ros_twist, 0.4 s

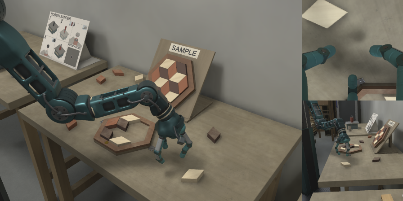R 553 -131 68, -1 1 -100, -90 45 1, 67, tips 0 -42 152, 36 21 152, -36 21 152. Base. Camera 307 -878 747, 21 83 -51, 96 -27 -4

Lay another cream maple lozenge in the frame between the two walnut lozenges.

twist: {linear: {x: 0.110, y: -0.132, z: -0.042}, angular: {x: 0.00, y: 0.00, z: -0.04}}
gripper: {position: 0.067}
thumb: {thumb_x: 0.000, thumb_y: 0.000, thumb_z: 0.000}
index: {index_x: 0.000, index_y: 0.000, index_z: 0.000}
middle: {middle_x: 0.000, middle_y: 0.000, middle_z: 0.000}
cmd_vel: {linear: {x: 0.000, y: 0.000}, angular: {z: 0.000}}
